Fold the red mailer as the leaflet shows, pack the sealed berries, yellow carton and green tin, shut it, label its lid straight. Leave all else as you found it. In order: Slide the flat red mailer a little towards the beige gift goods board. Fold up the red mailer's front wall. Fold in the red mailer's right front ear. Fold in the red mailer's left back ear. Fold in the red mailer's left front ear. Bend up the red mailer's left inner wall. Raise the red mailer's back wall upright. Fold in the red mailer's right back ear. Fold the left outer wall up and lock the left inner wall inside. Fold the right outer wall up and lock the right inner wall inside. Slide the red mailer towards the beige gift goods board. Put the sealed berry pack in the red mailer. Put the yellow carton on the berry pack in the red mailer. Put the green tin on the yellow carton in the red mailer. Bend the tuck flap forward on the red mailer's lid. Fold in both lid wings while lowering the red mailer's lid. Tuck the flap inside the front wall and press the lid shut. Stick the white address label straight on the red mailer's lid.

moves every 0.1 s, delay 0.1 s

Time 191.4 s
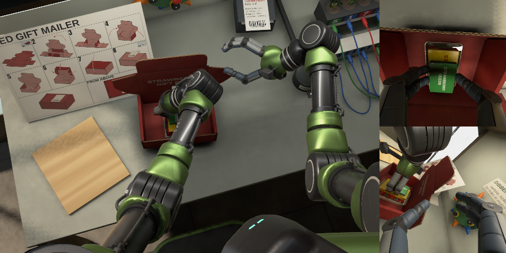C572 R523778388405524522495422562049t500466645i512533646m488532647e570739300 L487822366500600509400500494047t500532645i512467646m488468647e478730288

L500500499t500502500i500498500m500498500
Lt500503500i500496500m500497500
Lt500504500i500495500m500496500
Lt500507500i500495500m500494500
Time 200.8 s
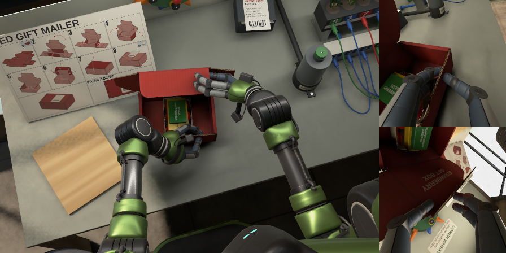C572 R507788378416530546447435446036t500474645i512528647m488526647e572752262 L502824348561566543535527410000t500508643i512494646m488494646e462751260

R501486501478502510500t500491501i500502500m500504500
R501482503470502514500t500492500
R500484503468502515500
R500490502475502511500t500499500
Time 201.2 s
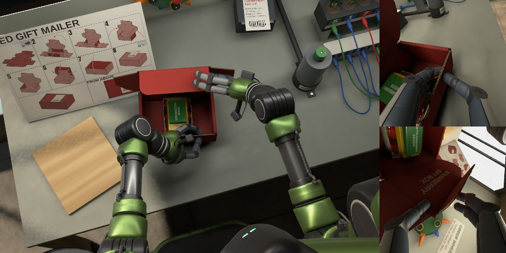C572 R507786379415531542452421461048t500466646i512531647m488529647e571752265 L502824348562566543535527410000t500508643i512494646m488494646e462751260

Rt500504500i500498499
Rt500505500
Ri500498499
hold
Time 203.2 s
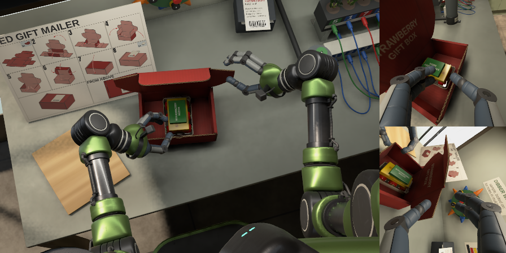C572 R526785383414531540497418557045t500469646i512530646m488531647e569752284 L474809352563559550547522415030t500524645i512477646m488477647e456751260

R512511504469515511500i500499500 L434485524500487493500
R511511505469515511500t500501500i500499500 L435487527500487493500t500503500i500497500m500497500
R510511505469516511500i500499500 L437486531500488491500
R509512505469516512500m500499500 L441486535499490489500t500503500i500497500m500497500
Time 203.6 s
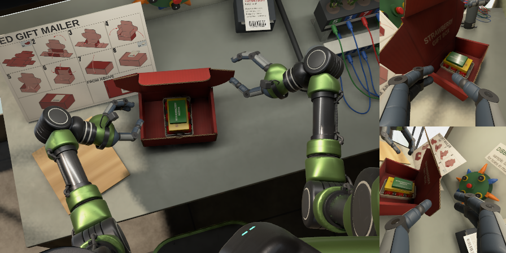C572 R529789384416534543516440578043t500470646i512530646m488529647e570751288 L455805360561554558559518421035t500527645i512474646m488474647e450749267

R508511505472514510500i500499500 L453484536499494488500
R506509504477511509500 L467483535498498488500
R505507503480509507500 L479482533498501488500
R504506503481509507500 L486482529497502489500
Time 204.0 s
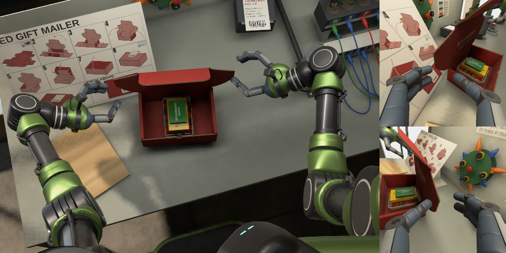C572 R532793386419538545534469589042t500470646i512529646m488529647e571750292 L440800373564547561565508425040t500529645i512472646m488472647e437741282

R505508504478511508500 L492486519498501492500
R505509505476512509500
R504507503482510507500
hold
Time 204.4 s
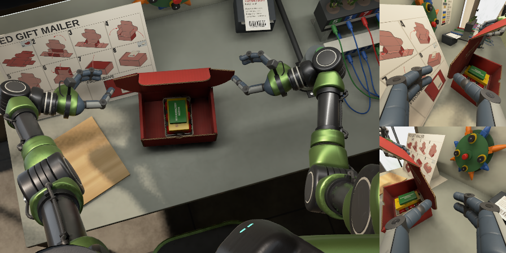C572 R533796388421542545547494588042t500470646i512529646m488528647e572749295 L438796379569542559565500424040t500529645i512472646m488472647e428729297

hold
hold
hold
R499499499t500502500m500499500 L502499499m500501500
R494499497t500503499i500499500m500498499 L509499501500501500500t500498500i500502500m500502500
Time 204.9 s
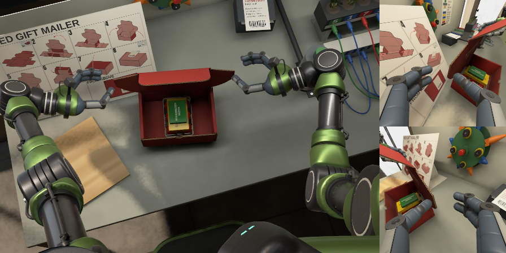C572 R533796388421542545550500587042t500470646i512529646m488528647e573749296 L438796379569542559565500424040t500529645i512472646m488472647e428728297

R488499494500501500500t500509498i500494499m500493499 L518499503500502500500t500492499i500506499m500507499
R484499492500502500500t500504500i500495500m500496500 L522499504t500496500i500504500m500504500
R483499492500503500500t500503500i500498500m500498500 L523499504500502500500t500494499i500505499m500506499
R485499494t500510497i500492498m500492498 L519498502t500499501i500502501m500502501
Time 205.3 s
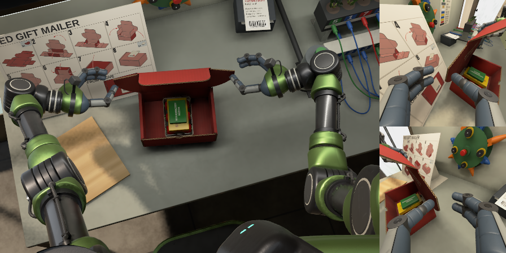C572 R530796387422542546550500586031t500476645i512525646m488524646e572750294 L442796380570542558564500423031t500524645i512476646m488477646e430729297

R486499496t500504500i500496500m500496500 L516498501t500497500i500503500m500503500
R488499498m500497501 L513499500500501500500t500489497i500509498m500509498
R490499499t500499501m500501501 L511499499t500496500i500505500m500505500
Rt500509497i500493498m500493498 L507499499t500498501i500503501m500504500
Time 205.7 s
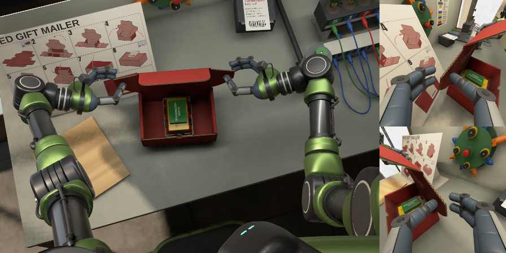C572 R525796386423542547552500585022t500481645i512520646m488520646e570750291 L447796381571542557563500422022t500520644i512480646m488481646e433731296

Rt500503500i500496500m500495500 Lt500500502i500502501m500503501
Rt500502502i500497501 Lt500497501i500504500m500504500
Rt500500502i500498501m500498501 Lt500496500i500505500m500504500
Rt500503501i500497501m500496501 Lt500495500i500504500m500505500
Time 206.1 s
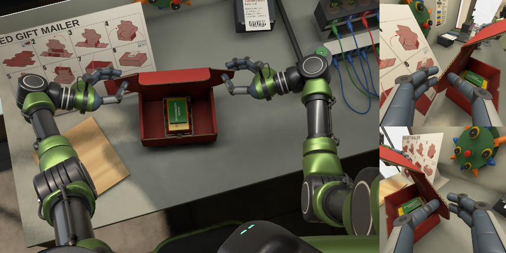C572 R524796386423542547552500585015t500485645i512517646m488515646e570750291 L449796381571542557562500422014t500516645i512484646m488486646e434732296

Rt500505500i500496500m500496500 Lt500495500i500504500m500504500
Rt500505500i500495500m500495500 Lt500501500i500505500m500505500
Rt500505500i500495500m500494500 Lt500501500m500499500
Rt500500499i500495500m500499500 Li500505500m500499499
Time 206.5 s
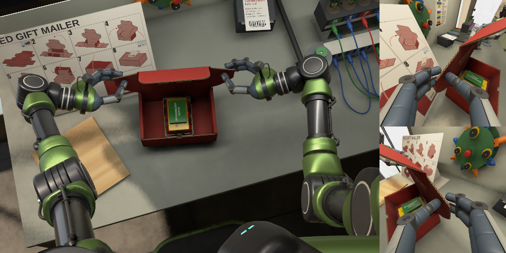C572 R524796386423542547552500585008t500488646i512513647m488512647e570750291 L449796381571542557562500422007t500513646i512489646m488489647e434732296

Rt500499499i500495500 Li500505500
Ri500495500 Lt500493497i500504498m500507498
Rt500505499i500498499m500494498 Lt500483492i500510494m500515494
Rt500514494i500491496m500487495 Lt500476487i500516491m500521491
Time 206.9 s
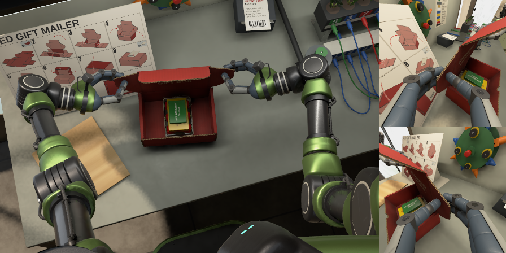C572 R524796386423542547552500585005t500488645i512507647m488512647e570750291 L449796381571542557562500422004t500513645i512495646m488489646e434732296

Rt500523488i500485491m500480491 Lt500477487i500515491
Rt500524486i500483490m500479490 L500498499t500479488i500515492
Ri500483491
R501499498 L500498498m500518491
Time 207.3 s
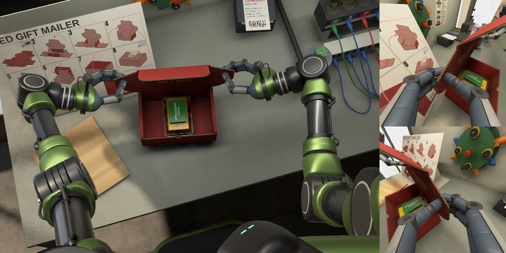C572 R524796386423542547552500585000t500491644i512505645m488509646e570750291 L449796381571542556562500422000t500510643i512496645m488492646e434732296

R501499496500502500500t500522488 L500499496500498500500
R500499491500508500500 L501499491500491501500
R499499486499516499500 L503500486500484501500
R498499481499523499500 L506500481499477501500
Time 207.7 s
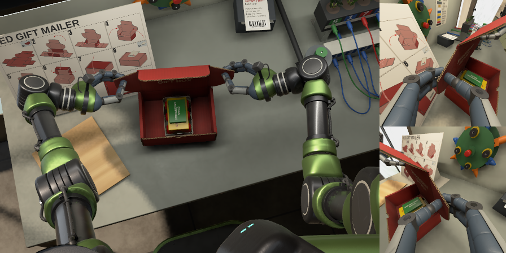C572 R524796385424543549554500584000t500492644i512505645m488509646e570751289 L449796381570543558564500423000t500510643i512496645m488492646e436734293

R496499479499527498500 L508500478499473501500
R493499479499529499500 L510500479498470501500
R491499481498530499500 L512500482498470500500
R488499482498529499500 L516500484498471500500
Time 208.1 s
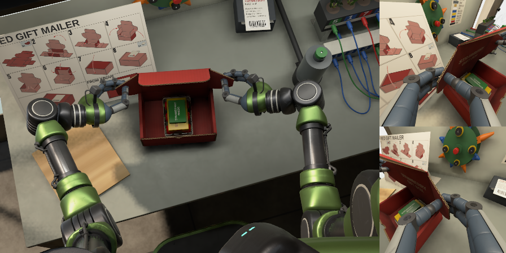C572 R523796380440545567574500567000t500492644i512504645m488509647e569752270 L451796375551545574582501443000t500509643i512497644m488492646e447747271

R484499482497527499500i500484492m500479489 L520500484498473500500
R477499482497523499500 L527500485497476500500t500481490m500519490
R471499483497519499500 L533500487496480501500
R471502482499512500500 L533503486498487500500
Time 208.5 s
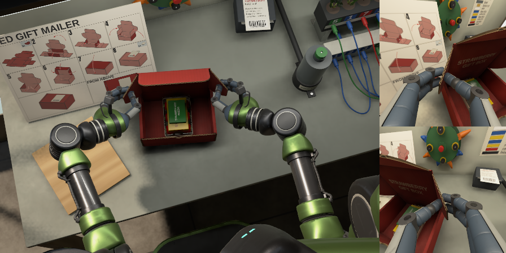C572 R519796375464548580591500541000t500492644i512505645m488508646e572751255 L456796371526547584595501470000t500509643i512496644m488494645e458752252

R475507479502505501500i500483491m500483492 L528509483501494500500t500480490i500516492m500515493
R483516475506498503500i500482491m500485493 L520517477507501498500
R491523472511494504500 L513524473512505497500t500479489m500511495
R497530471514491505500t500523487i500481492m500488494 L508531472515508496500
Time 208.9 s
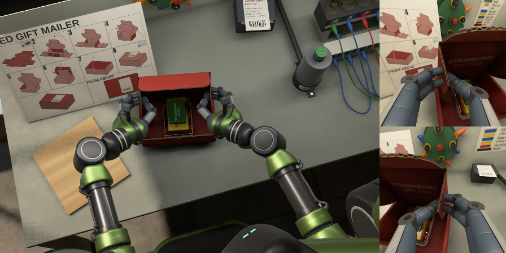C572 R511798369473546584595500531000t500491644i512508645m488504645e578750252 L464797366516546587598501482000t500510644i512492645m488497644e463752241

R499534474516490506500i500478490m500487493 L506535474516510496500i500522490m500512493
R500534480515490506500t500522487i500476488m500486492 L504535480516510496500i500524489m500513493
R500531486513491506500t500521488i500477490m500484492 L503532485514509496500i500521490m500514492
R502522492510493505500i500473487 L500523490510507497500i500526487
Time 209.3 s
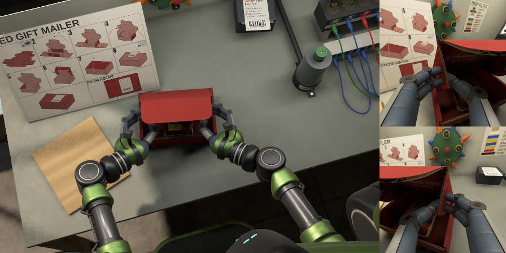C572 R511808360463528588592500539000t500492644i512511646m488507646e578749250 L465808357526527593596500473000t500509644i512490646m488495645e463752242

R506512496 L495513494
R506505499502497501500 L495506497
L497502498i500523488
Ri500478489
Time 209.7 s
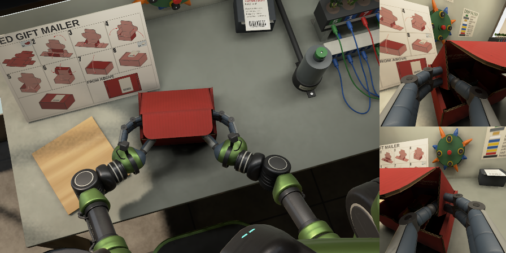C572 R513812358459521589591500542000t500492644i512508646m488507646e577750251 L463812355530519593595500470000t500509644i512493645m488495645e461752245

Li500520490
L501501499
hold
Rt500514492i500485493m500489495
Rt500504499i500496499m500497499
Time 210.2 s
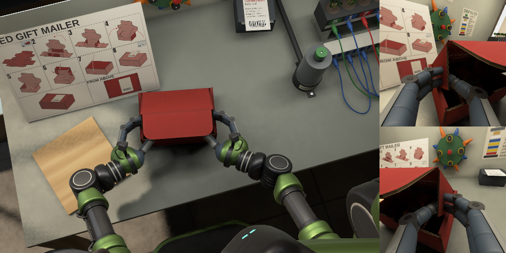C572 R513812358458521588590500543000t500491644i512508646m488507646e576750251 L463812355530520593595500469000t500509644i512493645m488494645e461752246

Rt500499500i500501500m500501500
Rt500498500i500503500m500503500
Rt500497500i500503500m500503500
R500500500t500495500i500505500m500506500
Rt500492500i500509500m500510500
Rm500508500
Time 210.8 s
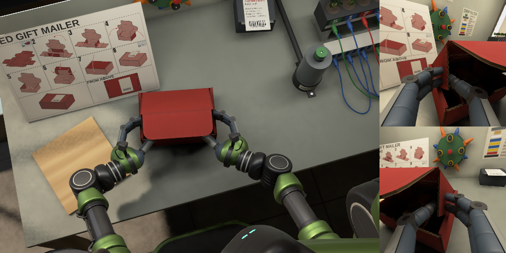C572 R513812358458521588590500543007t500488645i512512646m488511646e576750251 L463812355530520593595500469000t500509644i512493645m488495645e461752246

Rt500495501i500505501
hold
R501499496
R501498488498498499500
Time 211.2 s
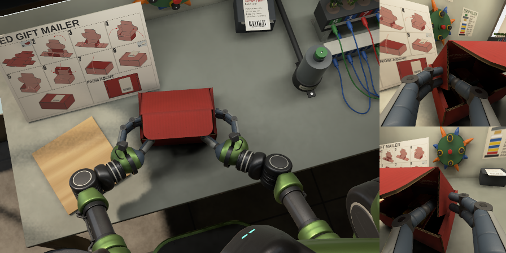C572 R513812358458521588590500543022t500480646i512520647m488519646e576750251 L463812355530520593595500469000t500509644i512493645m488495645e461752246

R502497478496496498500
R503496471494494498500
R503494471496493497500t500498500i500502500m500502501
R504491481500491494500
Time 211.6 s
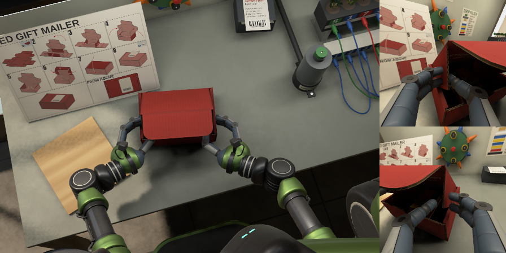C572 R513812352454526585588501547022t500480646i512520647m488519646e578748247 L463812355531520593595500469000t500509644i512493645m488495645e461752246

R504488493506488490500t500495500i500504500m500505501
R505485503511485487500m500504500 Li500521489m500515493
R505484507514484486500t500496500i500504500m500505500
R505484509515483485500t500496500i500504500m500504500
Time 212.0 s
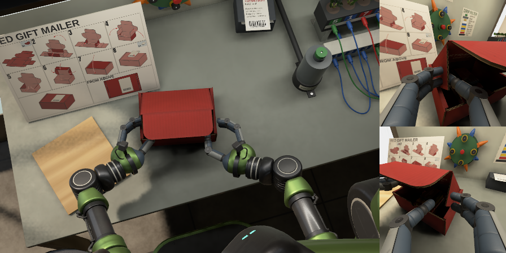C572 R514808349446526580580488558031t500475646i512523647m488523647e576747242 L463812355531520593595500469000t500509644i512493645m488495645e461752246

R505484509515483485500t500496500i500504500m500504500
R505484509515483485500t500495500i500505500m500504500
R505485508515483485500i500504500m500504500
R505485508515483485500t500495500i500505500m500505500
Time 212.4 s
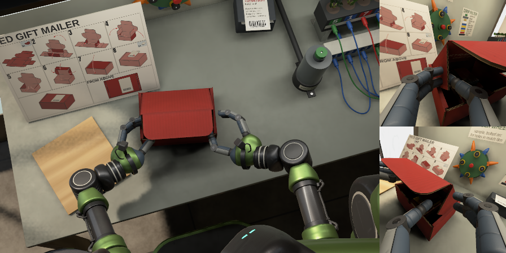C572 R516802352434523572562462569042t500470646i512529647m488529647e571748245 L463812355531520593595500469000t500509644i512493645m488495645e461752246

R504486507515483485500i500504500
R504486507515483485500t500495500i500505500m500505500
R504486506515483486500i500504500m500504500
R505485507516483485500t500495500i500506500m500506500
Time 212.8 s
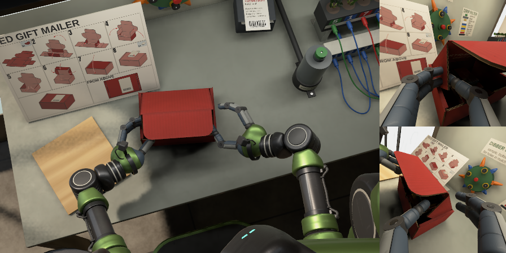C572 R517797354425524562540441571052t500465646i512534647m488534647e570750250 L463812355531520593595500469000t500509644i512493645m488495645e461752246

R505484507519481484500
R504480508524476481500t500495500i500505500m500506500
R502476509528471479500t500495500i500504500
R499474510532468478500t500495500i500505500m500505500
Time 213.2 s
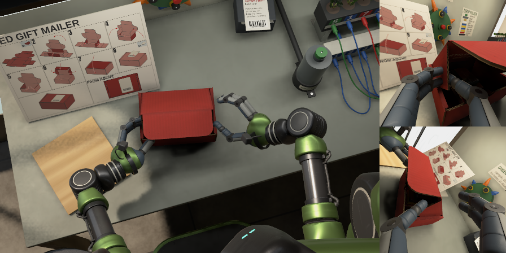C572 R518793356418526550514423562061t500460646i512539647m488539647e569750253 L463812355531520593595500469000t500509644i512493645m488495645e461752246

R496474510533467478500t500495500i500505500m500505500
R493476509534467478500t500496500i500505500
R489479508535467478500t500495500i500505500m500505500
R485483506535466479500i500504500
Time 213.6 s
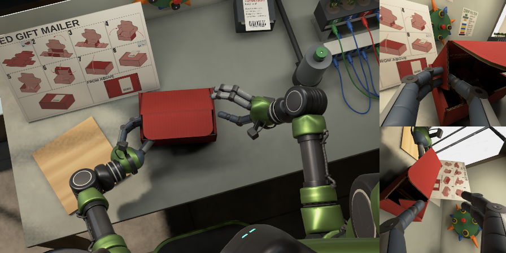C572 R516784359410535526470407522074t500454646i512545647m488545647e570752263 L463812355531520593595500469000t500509644i512493645m488495645e461752246

R480487504535466480500t500497499m500503499
R475493501535466481500
R469498499535465481500t500499500
R465505496534465481500m500501500
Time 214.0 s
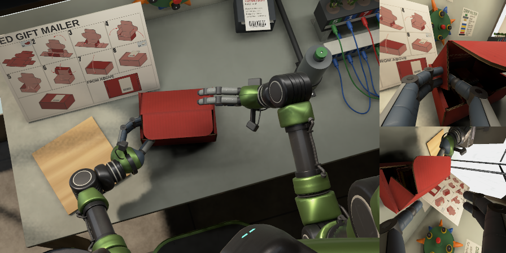C572 R510781360412547510452415477079t500451645i512547647m488547646e570752267 L463812355531520593595500469000t500509644i512493645m488495645e461752246

R461509494534465481500
R459513493535465481500
R457515493535466481500
R456517495536466482500
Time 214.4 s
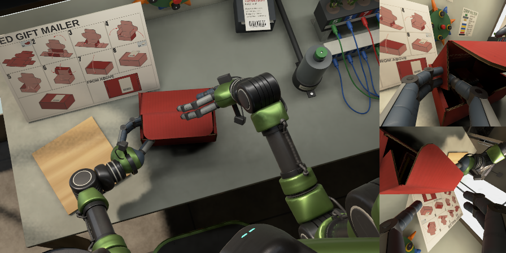C572 R497785359424564498455445430080t500451646i512547647m488548647e569752271 L463812355531520593595500469000t500509644i512493645m488495645e461752246

R460517496532470484500
R472519497522479489500
R486518498512489494500 Lt500487493i500514493m500509496
R496512499 Lt500497499i500503499m500502499
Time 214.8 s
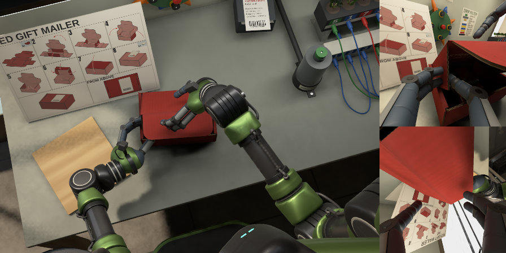C572 R485792358437578499476479405080t500451646i512547647m488548647e568752273 L463812355531520593595500469000t500510644i512493645m488495645e461752246

Lt500501500i500499500m500499500
Lt500502500i500497500m500498500
Ri500501500 Lt500503500i500497500m500497500
Lt500505500i500494500m500493500
R501500499i500501499 Lt500507501i500491501m500489501
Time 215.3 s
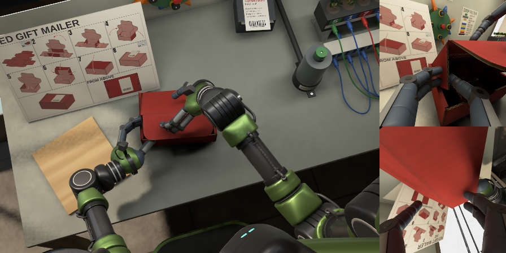C572 R485794358438578500476481405080t500451646i512548647m488548647e568752273 L463813355531520593595500468004t500512644i512490645m488492645e461752246

hold
hold
Lt500502500
L500499496
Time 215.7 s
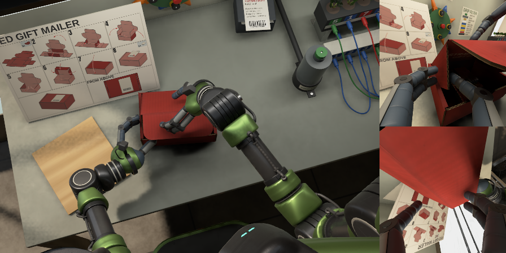C572 R485794358438578500476480405080t500451646i512548646m488548647e568752273 L463813355531520593595500468020t500519645i512482646m488482646e461752246

L501498488498502501500i500499500
L502497479496504501500
Ri500499501 L503496473494505502500
L501495473495507503500
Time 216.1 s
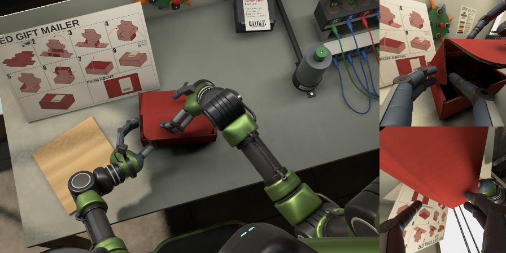C572 R485794358438578499476480405080t500451646i512549646m488548647e568752273 L463812351533523591594500466022t500520645i512481646m488481646e462752244

L496492481499512507500
L489489493504517512500t500499500i500501500
L482486505508524517500t500496499i500503499m500502500
L477486514511528521500t500500501i500501500m500499500
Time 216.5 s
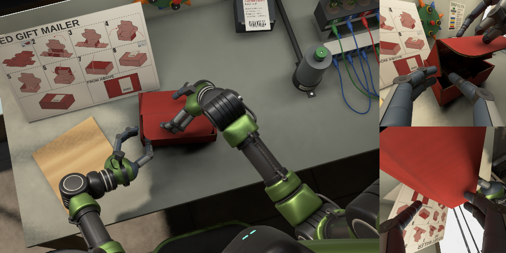C572 R485794358438578499476480405080t500451646i512548647m488548647e568752273 L462810346543527586588508454021t500520645i512481646m488481646e464752241

L477488520513531524500t500496499i500503499m500503499
L480490525513532526500t500501500i500499500m500499500
L484494529513532526500t500497499i500502500m500502500
L489497533513532527500t500501501i500498501m500498501
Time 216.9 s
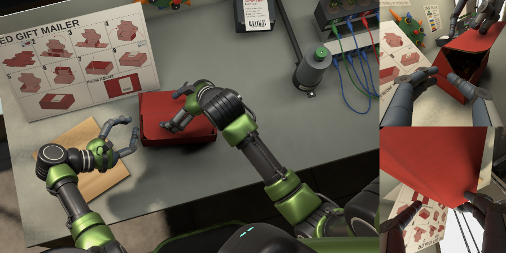C572 R485794358438578499476480405080t500451646i512548647m488548647e568752273 L455806352563529572562537431018t500517645i512483646m488482646e454751255

L493501537513532527500t500497499i500502500m500501500
L496503541514531527500t500501500i500499500m500499500
Ri500500499 L498505543514531527500t500497499i500502499m500502499
L500507544514530528500t500502501i500499501m500499501
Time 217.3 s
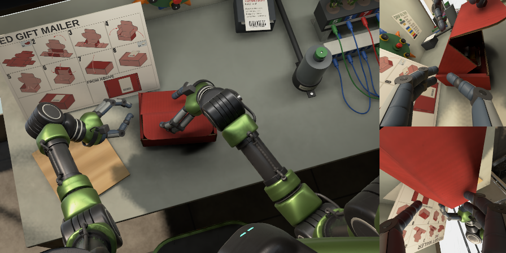C572 R485794358438578500476480405080t500451646i512548647m488548647e568752273 L453807364575540553521561424017t500516645i512483646m488482646e446746274

L502508544514530528500t500497499i500503499m500502499
L505509542514530529500t500501501i500501501m500502501
L507509540514530529500t500497499i500503499m500503499
L511511535513530529500t500502501i500499501m500499501
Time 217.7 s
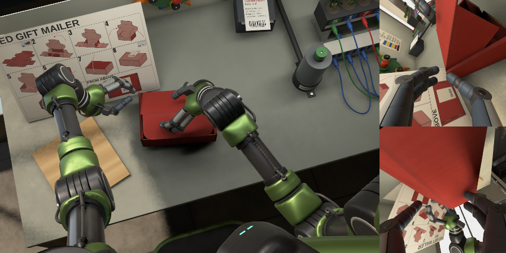C572 R485794358438578500476480405080t500451646i512548646m488548647e568752273 L453811378575557534475572436015t500516645i512485646m488484646e443737292

L515512529512530528500t500499500i500501500m500501500
Ri500500501 L521514522510530529500t500501501i500500501m500499501
L528515516508530529500t500498500i500502500m500501500
L534516509506528529500t500501500i500499500
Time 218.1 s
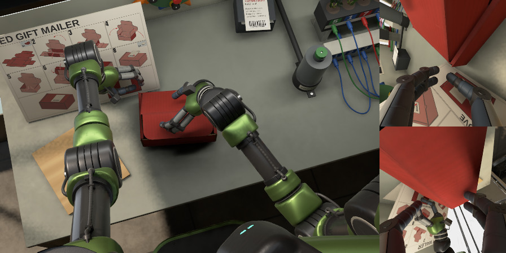C572 R485794358438578500476480405080t500451646i512548646m488548647e568752273 L458816387563575519434565461014t500516645i512485647m488484647e449729305

L537519499504522524500t500501500i500499500
L534519492503515518500i500499500m500501500
L523515491502508510500
Ri500499500
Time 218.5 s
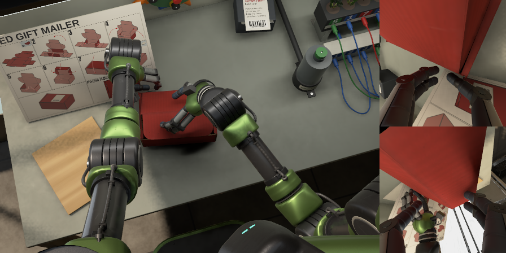C572 R485794358438578499476480405080t500451646i512548647m488548647e568752273 L469822388545589509413546483014t500516645i512485647m488485646e460728307

L503502497501501501500
hold
hold
R501508497501500498500
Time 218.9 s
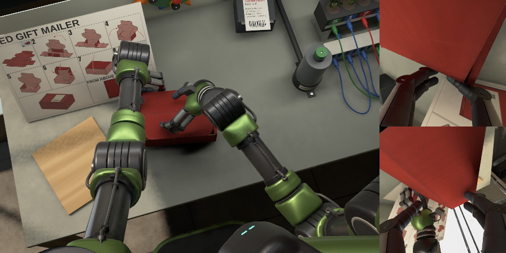C572 R485794358438578499476480405080t500451646i512548647m488548647e568752273 L471824387544590509412545485014t500516645i512485647m488485646e462729306

R502517496501499496500
R502525496502498493500
R501526498503497493500i500499499
R500526503504498492500 Li500501500
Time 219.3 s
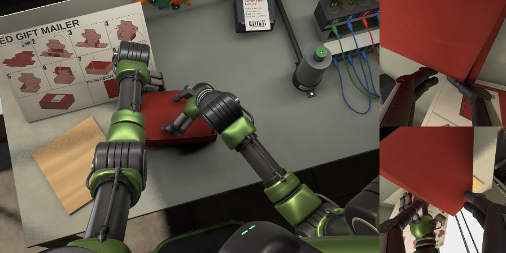C572 R486799357441581499477482404080t500451646i512548647m488548647e568752273 L471824387544590509412545485014t500516645i512485647m488485646e462729306

R500525507506498492500
R499524509510497492500
R498525508514495491500
R498525502517493491500i500495501 L501499499
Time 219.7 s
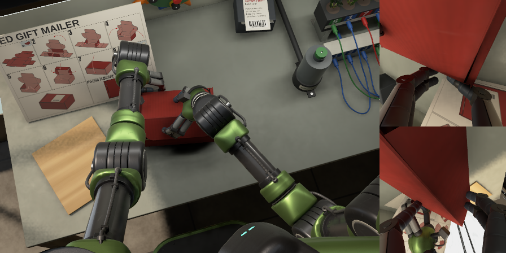C572 R486807360449586504478492403083t500451646i512551646m488550646e567752274 L471824387544589510412545485014t500516645i512485647m488485646e462729306

R499524497518492491500i500497501
R500517494513495496500i500499500m500498500
R501512494506499500500t500499500i500501499m500499500
R501509494500502504500t500499500i500502499m500501500
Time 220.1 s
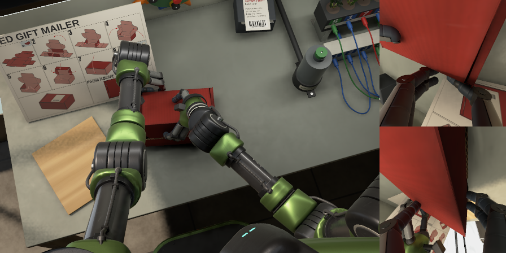C572 R485813359454587517485511402087t500448645i512552646m488552646e568752272 L471824387544589510412545485014t500516645i512486647m488485646e462729306

R501508494497503505500t500501500i500501500m500500501
R502508493495503505500t500500501i500502501m500501501
R502508493494503505500t500499501i500504500m500503500
R502509492492503504500t500496502i500505501m500505500 Li500500499
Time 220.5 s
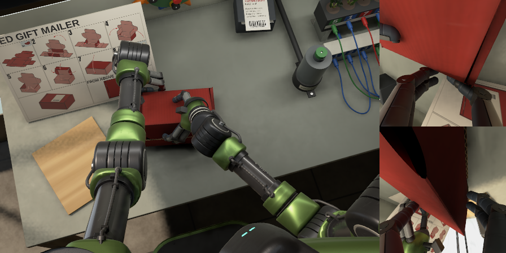C572 R485813359450585518482510402093t500444645i512554646m488554647e569752271 L471824387544589510412545485014t500516645i512485647m488485646e462729306

R501510492491503503500i500503501m500503500
R501511492490503503500t500497501i500503500m500504500
R501512492489503502500t500498501i500503500m500504500
R501516492489504502500
